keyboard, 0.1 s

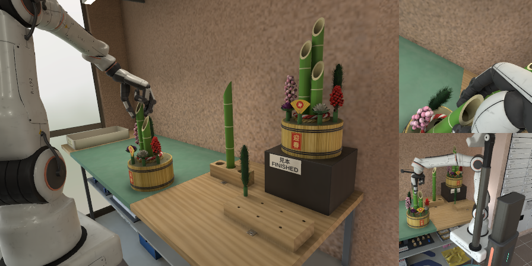R -271 139 1024, 0 100 3, 89 -2 46, 29, tips 21 42 176, 34 93 178, 8 92 178, -14 61 79, -31 60 72. Base. Camera 461, -2 23 97, 100 7 0

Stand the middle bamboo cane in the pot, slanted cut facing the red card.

> z2 thumb 0 -1 0 middle 0 1 0
